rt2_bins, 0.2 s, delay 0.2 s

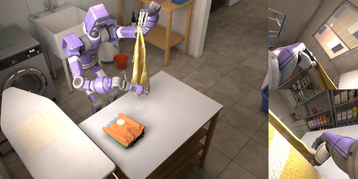R 679 -11 959, -8 82 -57, 100 10 0, 43, tips 15 18 124, 21 76 126, 4 76 125, -13 76 122. L 607 25 1402, 33 -75 -57, -23 52 -82, 0, tips 16 -44 124, 22 -52 126, 5 -43 122, -13 -47 122. Base. Camera 1584 -920 2102, -55 49 -67, 69 73 -3

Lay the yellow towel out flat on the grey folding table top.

0 130 129 129 128 128 128 210 128 129 128 128 126 128 128 128 128 128 127 128 128 128 128 128 128 128 255 128 128 128 128 128 128 128 128 128 128 128 128 128 128 128
